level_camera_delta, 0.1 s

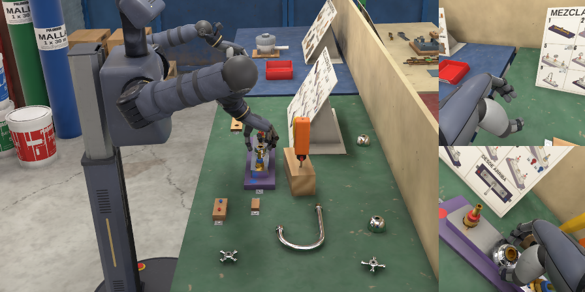R 93 774 1587, 0 100 0, 99 0 11, 48, tips 15 15 124, 24 78 125, 7 78 125, -10 40 66, -22 40 58. L 52 664 2103, 25 87 -43, -86 0 -50, 38, tips 15 -21 124, 23 -74 125, 6 -73 126, -10 -41 66, -21 -39 60. Base. Camera 838, -2 43 90, 100 6 0

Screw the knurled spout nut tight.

R500500499500448500499t500500500i500500500m500500500r500499500l500500500 L500500499500500500500t501500500i500500500r500500499l501500499 B500500500
